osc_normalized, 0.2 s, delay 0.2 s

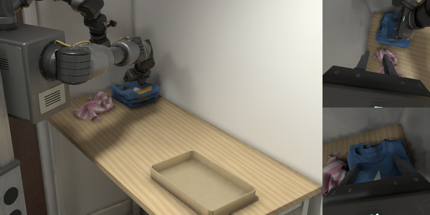R 747 7 64, 24 56 -79, 92 -40 0, 98. L 617 63 240, 45 19 -87, -37 -85 -37, 39. Base. Camera -939 -1205 867, 78 48 -41, 53 -85 0

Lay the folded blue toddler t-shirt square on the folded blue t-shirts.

[0.015, 0.011, -0.001, 0.000, 0.000, 0.000, -0.79, 0.000, 0.000, 0.000, 0.000, 0.000, 0.000, 0.29, 0.000, 0.000, 0.000]
